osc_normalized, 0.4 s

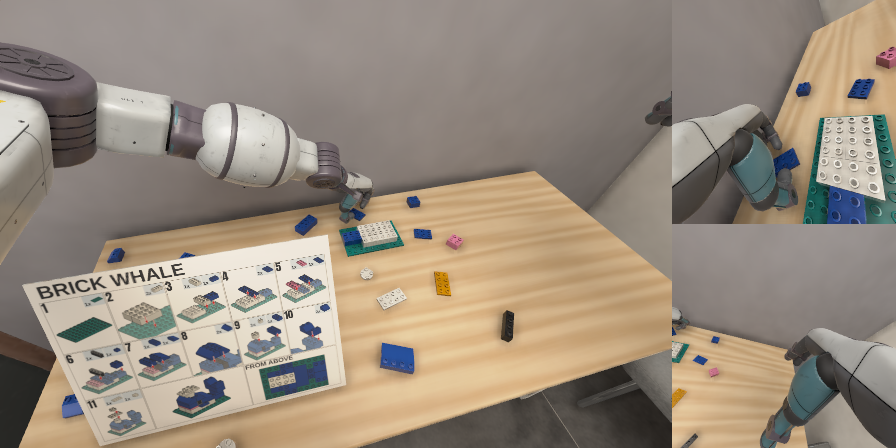R 655 -397 404, 0 0 -100, 100 0 0, 119, tips 21 -14 152, 30 130 154, 6 130 155. L 834 70 10, 1 0 -100, -89 46 -1, 22, tips 24 -28 133, 25 -88 135, 8 -54 93. Base. Head 11 46. Camera 226 15 594, 68 13 -72, 19 -98 0

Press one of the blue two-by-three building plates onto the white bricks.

[0.000, 0.000, 0.000, 0.000, 0.000, 0.000, -1.00, 0.000, 0.000, 0.000, 0.000, 0.000, 0.000, 0.000, 0.000, 0.000, -0.002, -0.001, -0.053, 0.000, 0.000, 0.000, 0.62, 0.000, 0.000, 0.000, 0.000, 0.000, 0.000, 0.000, 0.000, 0.000, 0.000, 0.000, 0.000, 0.000, 0.000]
